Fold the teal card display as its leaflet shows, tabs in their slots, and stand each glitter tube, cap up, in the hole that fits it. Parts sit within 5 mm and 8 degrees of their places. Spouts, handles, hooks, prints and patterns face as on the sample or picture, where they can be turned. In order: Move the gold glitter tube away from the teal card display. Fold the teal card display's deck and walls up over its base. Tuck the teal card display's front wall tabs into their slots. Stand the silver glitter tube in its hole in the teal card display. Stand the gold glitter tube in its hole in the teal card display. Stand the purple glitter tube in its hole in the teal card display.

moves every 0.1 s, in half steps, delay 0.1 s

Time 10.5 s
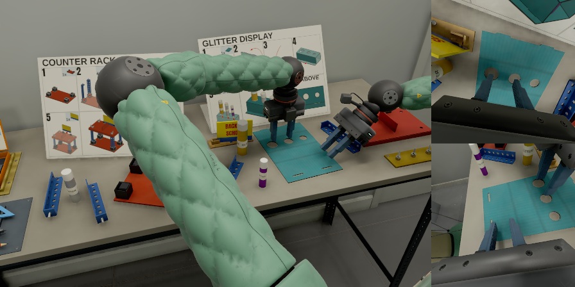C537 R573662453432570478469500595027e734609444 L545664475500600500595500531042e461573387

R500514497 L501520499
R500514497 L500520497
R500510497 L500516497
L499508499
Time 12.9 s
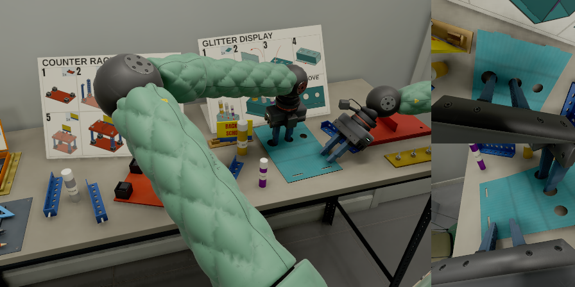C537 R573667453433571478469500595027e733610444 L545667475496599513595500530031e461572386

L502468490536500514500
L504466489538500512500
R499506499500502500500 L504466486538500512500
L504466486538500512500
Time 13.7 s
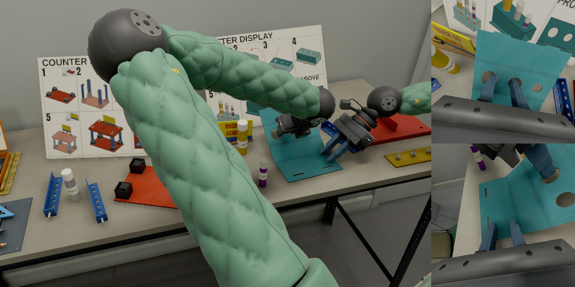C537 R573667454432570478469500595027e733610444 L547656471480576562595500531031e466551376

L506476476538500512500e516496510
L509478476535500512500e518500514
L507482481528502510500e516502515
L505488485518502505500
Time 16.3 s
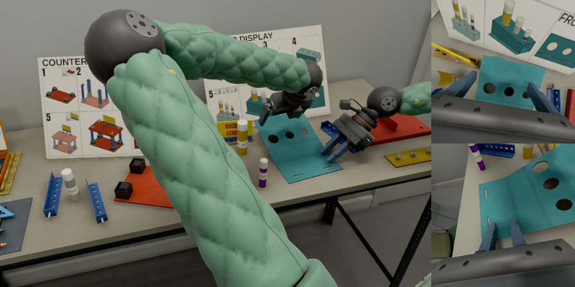C537 R573667454432570478470500595027e733610444 L543650481485588545595500532108e465552377

L531490550461500486500e538558568
L535490549463500485500
L534490550464500486500
L523500547462500488500
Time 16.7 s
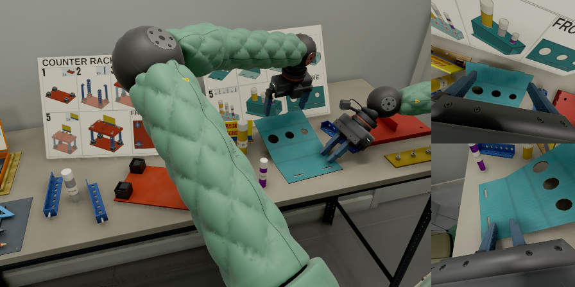C537 R573667454432570478470500595027e733610444 L548649490493597522595500532108e472562388

L510512545462500488500
L499526535465500488500
L496536522468500488500e545576551
L497542505479500492500
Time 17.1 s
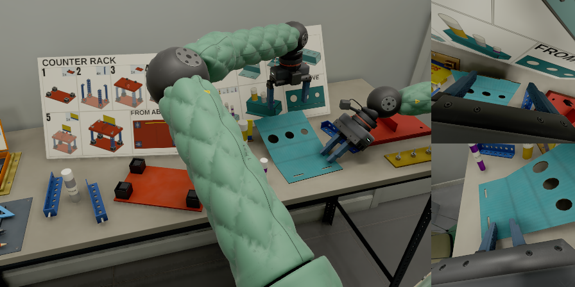C537 R573667454432570478470500595027e733610444 L552651501503600491595500532108e481576401

L499544493488500495500
L504534483
L506522479
L507486478
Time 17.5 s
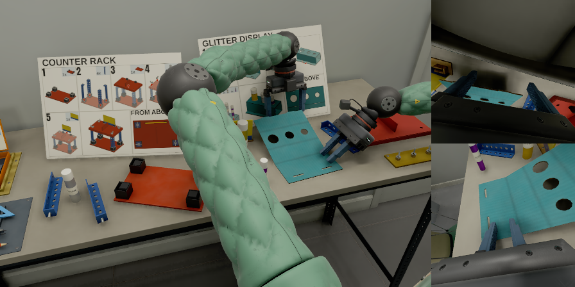C537 R573667454432570478470500595027e733611444 L552659501507598480595500532108e483585405

L506454473501498501500e503478495
L508432469500488503500e504462489
R499506496 L508428464498478504500e502458485
L507430459497468505500e501458483
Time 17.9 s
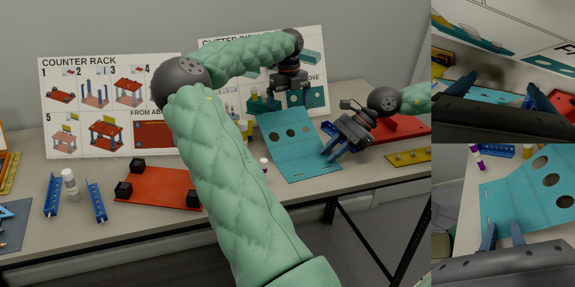C537 R573667454432570478470500595027e733610444 L554653496506598481594501535108e481579402

L505438458498464507500e500456479
L506444452502462509500
L506454449505462509500
L504464451505462509500
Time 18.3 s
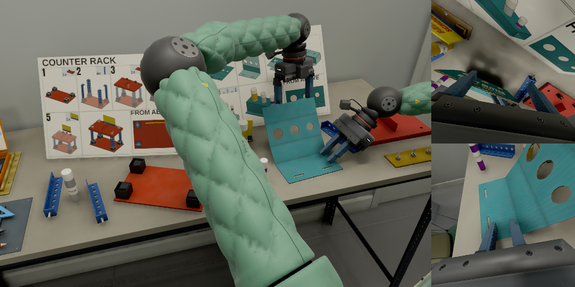C537 R573667454432570478470500595027e733610444 L555642489507598481584505554108e478567395

L502472451505460509500
L500478452507460507500e498454470
L500484452507462507500
L497488452507462507500
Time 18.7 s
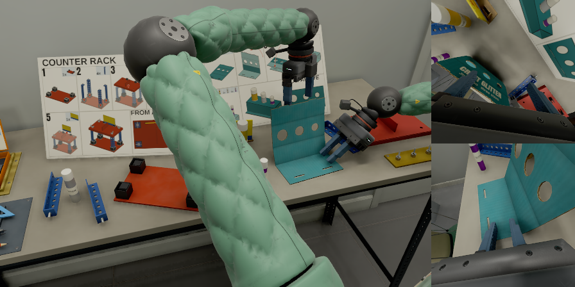C537 R573667453432570478469500595027e733610444 L556635478504599488562506578108e475555386

L496494453505462506500
L496498453507460505500e502464472
L496502453507460505500e505464472
L494508451507460505500e505466472
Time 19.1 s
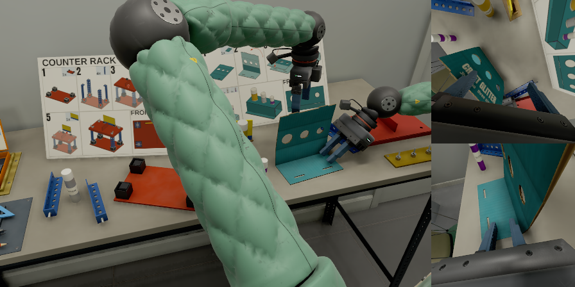C537 R573667453432570478469500595027e733610444 L555634468502600494538505593108e474545378

L494514451505462503500e504472475
R497506497502500496500 L493520450504462502500e507474478
R497506497502500493500 L493524450504460502500
R499506499502500490500 L492532451501460501500
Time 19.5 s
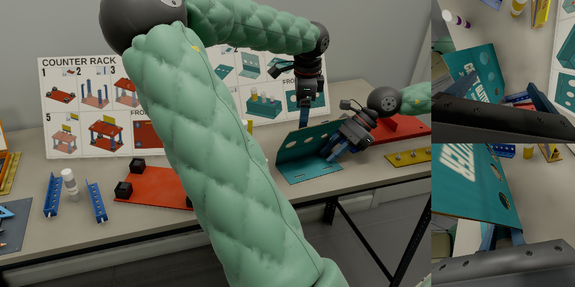C537 R573667453432571478469500595026e733610444 L554637458501600499510501600108e475537370

R499506499502500490500 L490540453501460501500
R500506497502500490500 L490548455500462500500
R500506497503500492500 L490550458500466500500e515492502
R500506497502500493500 L492552467500476500500
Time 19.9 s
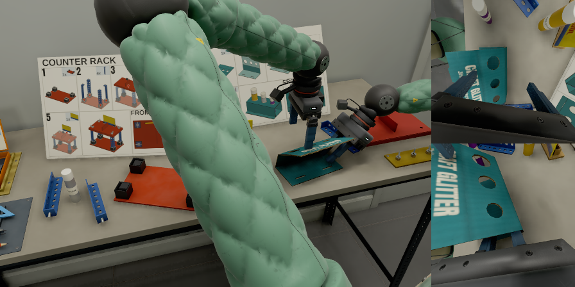C537 R573667453436574480469500595027e731609446 L553645449501600500480500598108e476532366

L496550477501486501500
L498544489
L499538496
L497540500
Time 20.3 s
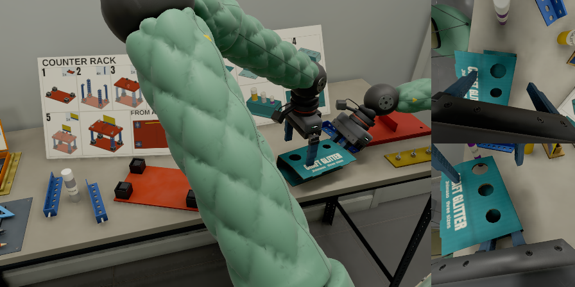C537 R573667454437575480470499595027e731608446 L552654445501600500468501595108e478532367

L497542503
L497540505
L495538507
hold
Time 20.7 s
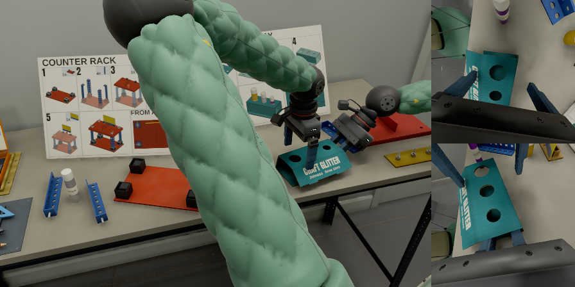C537 R573667453434573480470499595027e732609446 L552658445501600495468505595109e477535370

hold
hold
hold
hold
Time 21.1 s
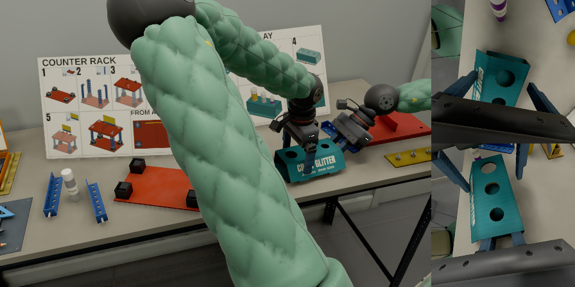C537 R573667454436574480470500595027e731609446 L551662445501600498468502595109e478535371

hold
R499506493502500490500e479484513 L499508499503500500464
R498506494505500488500 L497516497
L497520497
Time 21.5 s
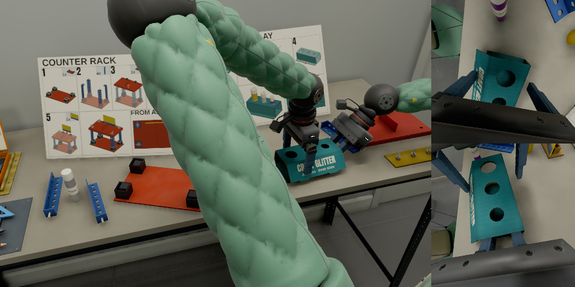C537 R573667454437575480470500595027e731607446 L551662445501600499468501595109e478535371

L499516499e513506518
L502512496501500501500e515506516
hold
R500506497
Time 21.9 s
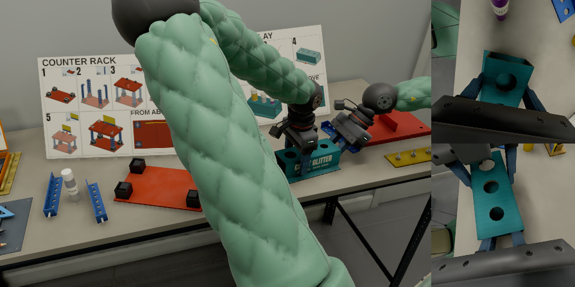C537 R573667453440577481470500595027e729606447 L551666445500600500467500594073e480535372

hold
L500500497500502500497
R500506497500500500500 L498498494500500500508
R500506497498500504500 L495496491500498500500
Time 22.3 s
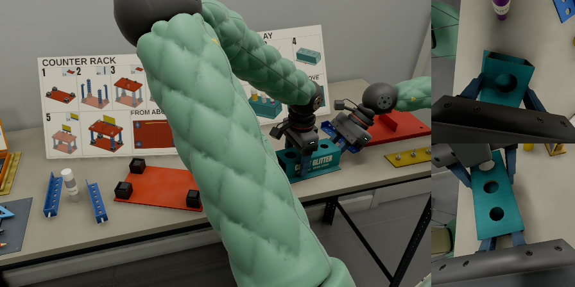C537 R573667453440577481470500595027e729606447 L551666445500600500467500594071e480535372

R500506497498500507500 L496494493500498500497
R501506499498500507500
L500496497
hold
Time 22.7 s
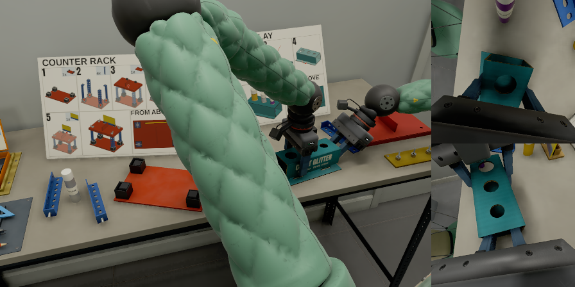C537 R573667453435573479470500595027e732608446 L550666444500600500465500594069e479534371

hold
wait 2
L500500494500498500500
L501504492500494500500
L502508490
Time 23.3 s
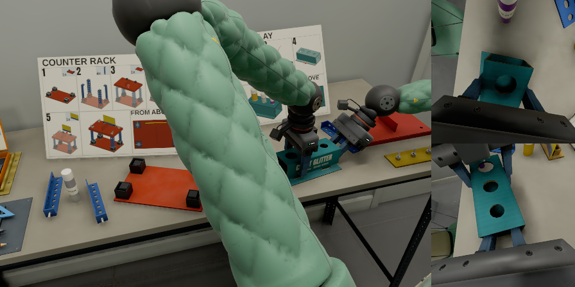C537 R573667453435573479470500595027e732608445 L550666444500600500463500593069e480534371

L502512490
R499506499 L502516493
L499518496497502500500
L499516499
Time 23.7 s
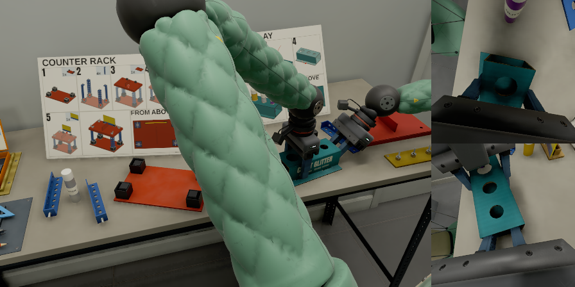C537 R573667453435573479470500595027e732608445 L551668443500600501461499592070e481534371

L497514500
L499504501
L497498503
L497496503
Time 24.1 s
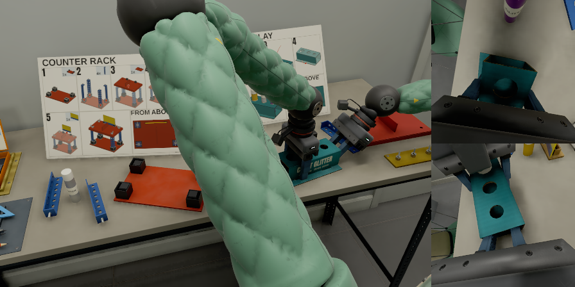C537 R573667453435573480470500595027e732608446 L551669443500600500461500592069e481535372

hold
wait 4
L500496500
hold
L501496499
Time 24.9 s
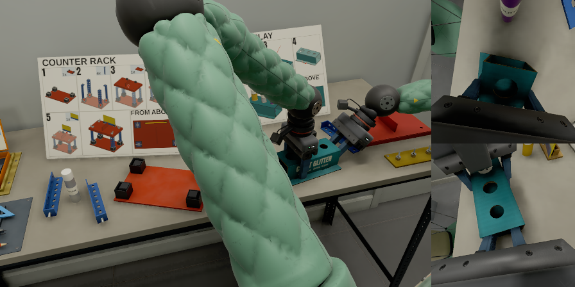C537 R573667454435573480470500595027e732608445 L550669444500600500462500592069e480535372

hold
hold
L500496497500500500517
hold
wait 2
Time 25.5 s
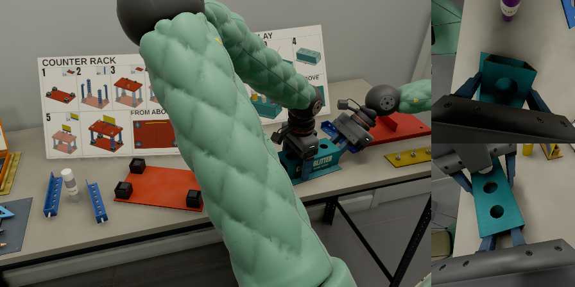C537 R573667454435573480470500595027e732608445 L551668444500600500462500592086e481535372

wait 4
L500500497
hold
hold
hold
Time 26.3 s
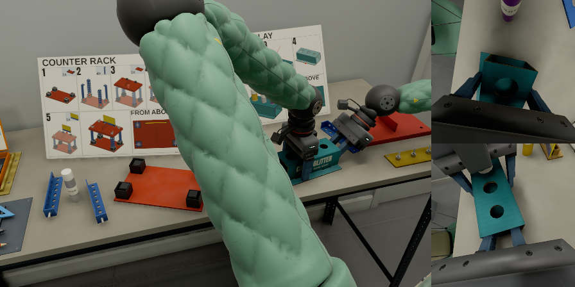C537 R573667454435573480470500595027e732608445 L551669444500600500462500592086e481535372

R499504496 L499486499500500500497
R500500497 L499474499
R508490501 L499454499e495490488
R519478507 L499436496501500499497e493484480
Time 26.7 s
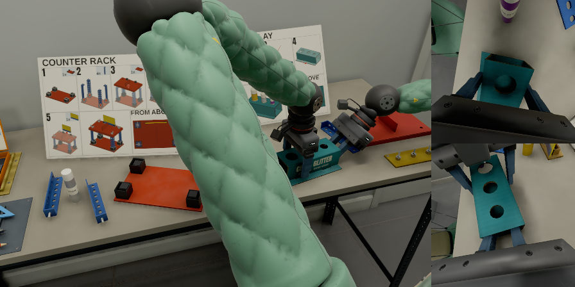C537 R573667454435574480470500595027e732608445 L550666444500600500462500592083e480534371

R533462513 L495420497e486482469
R546454518 L483416493500500500497e478486466
R551450524 L462428491500502500500e465494464
R553444536 L440438486500504500497e453498459
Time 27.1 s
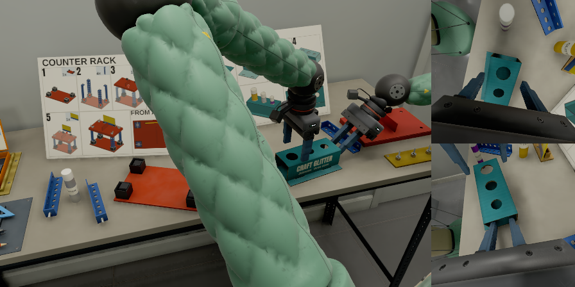C537 R581660457436574480470500595027e738610440 L548650443500600500462500592077e477529363

R550448547500500500500 L416458484500506500500e442508455
R544450552 L398466481500508500497e432514451
R531460544 L389474478500508500500e430520448
R520474528 L388476476499508501497e431522446
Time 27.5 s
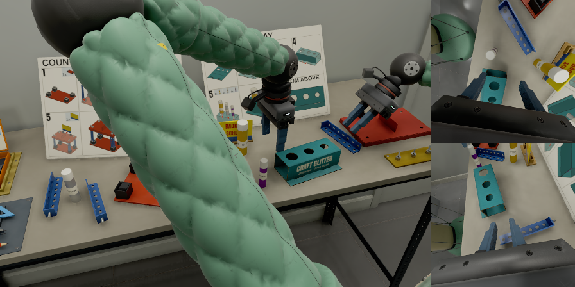C537 R592649467435574480470500595027e744611434 L530641440500600500467500594071e464528350

R511488512 L388480476499506501500e435528448
R504494504 L388484479500506500497e420548448
L388492479500508500500e411564453
L385496479500508500497e406578455
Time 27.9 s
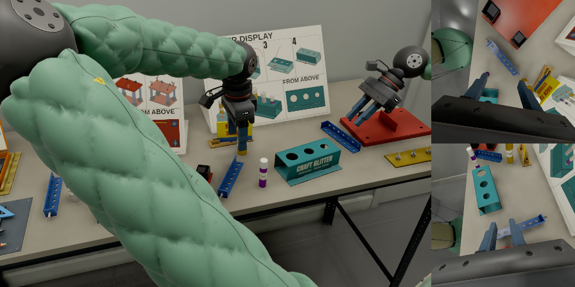C537 R594647470436574480470500595027e745612432 L509638437500600500471500596065e448534336

L385498476500508500500e415578452
L385500476499508501497e419584451
L385498476500508503500e431582452
L387498478501508501497e446564451
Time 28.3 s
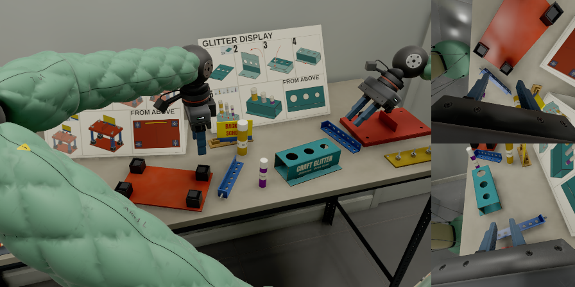C537 R593647470436574480470500595027e745612432 L482638432501600500477501597059e429550324

L384498477500508500500e456552451
R500496497 L385496476500508500497e453568456
L387498478500508500500
L384502477500506500497
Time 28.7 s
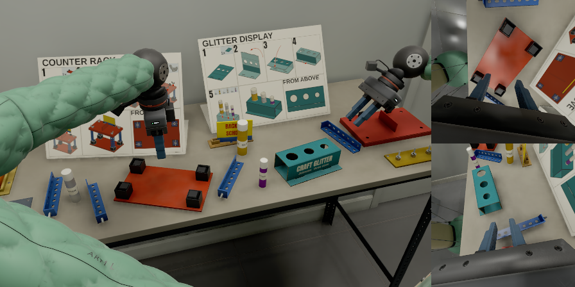C537 R594647470436574480470500595027e745612432 L458638428501600500483500599053e418563311

L387500478500506503500
L385498476500508503497e484528466
L385496476501508501500e488524471
L387496478500508500497e489524478
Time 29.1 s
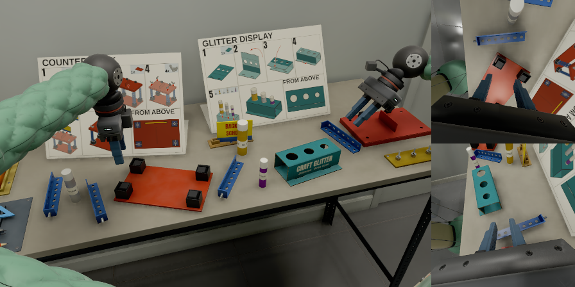C537 R594647470436574480470500595027e745612432 L434638424500600500488500599047e412572301

L387500478500508500500e488526484
L394504479500508500500
L412508482501506501500e486538493
L430510484500504503500e486544502
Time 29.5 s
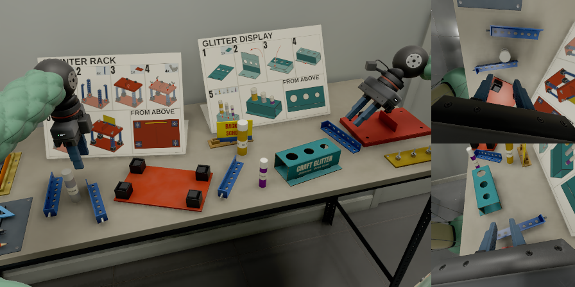C537 R593647470436574480470500595027e745612432 L411639420501600500494500600044e409577294

L459510490
L480508496500502500497
L493502498500502500497
L500500497
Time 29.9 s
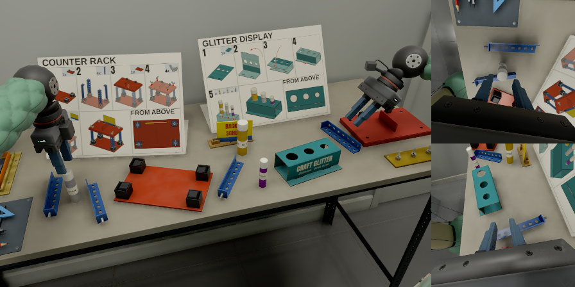C537 R593647470436574480470500595027e745612432 L403641419501600500496500600041e407583292

hold
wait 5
R503498497 L501496499
hold
hold
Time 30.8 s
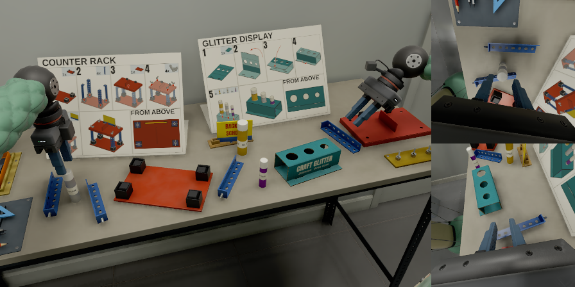C537 R594647470436574480470500595027e746612432 L403641419500600499496501600041e407584292

L501498499
hold
L500500497500500500497
L500506494
L499514493501500501497
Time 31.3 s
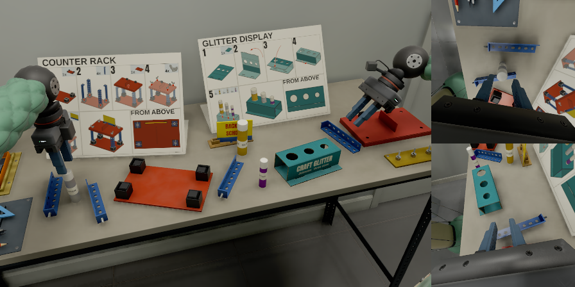C537 R594647470436574480470500595027e746612432 L403641419500600499496501600038e407584293

L498526494501498501497
L499536496500498500497
L500538497500500500497
L500532497501502499497e498508513
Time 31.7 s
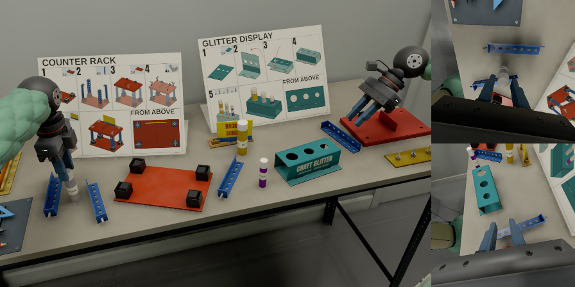C537 R594647470436574480470500595027e746612432 L403648419500600500495500600032e406586292

L500524497501500499497
L501516499500500500497
L501510499500500500497
L501506499500500500497
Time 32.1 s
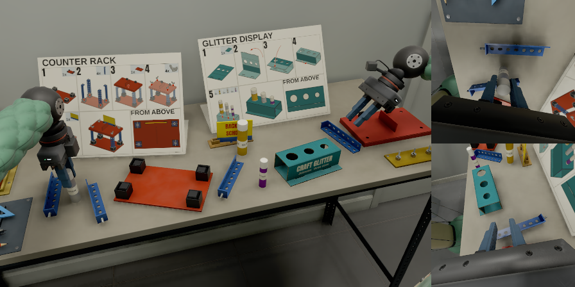C537 R594647470436574480470500595027e746612432 L403653419500600500496500600026e406587292

L500502497500500500497
hold
L500502497500500500497
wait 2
L500492497
L500482497
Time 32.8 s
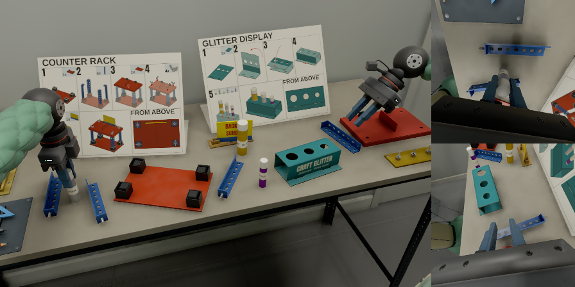C537 R594647470436574480470500595027e746612432 L403654419500600500496500600024e406588292

L501460499
L501438499
L507420499e509470513
L517416501e510466515
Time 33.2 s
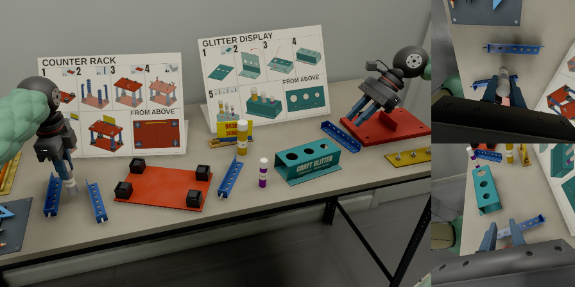C537 R594647470436574480470500595027e746612432 L403645419500600500496500600024e406586292

L539426505e512466519
L560444511
L586468515
L604484518e510478539
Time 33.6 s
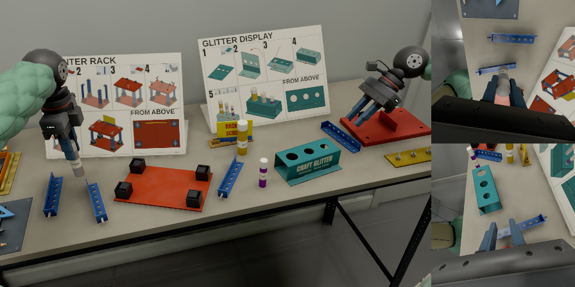C537 R594647470436574480470500595027e746612432 L412632420500600500495500600024e409579293

L614494520e512476543
L614496520e513476548
L615498521e514478552
L615500521e516476555
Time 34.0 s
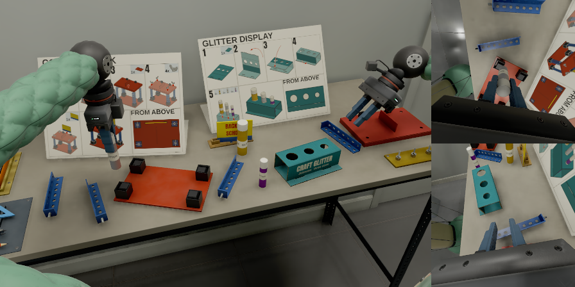C537 R594647470436574480470500595027e746612432 L436631425500600500495500600024e411574299

L614498520e518476559
L615496518e522474564
L614498520e524474567
L614498520e527474570
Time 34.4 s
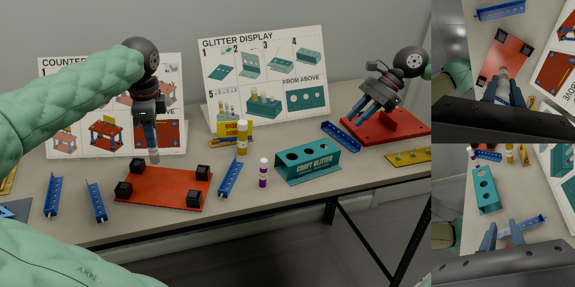C537 R594648470436574480470500595027e746612432 L460631429500600500495500600024e415569309

L616498520e531474574
L611496519e534476574
L614498520e536476577
L611496519e541476579
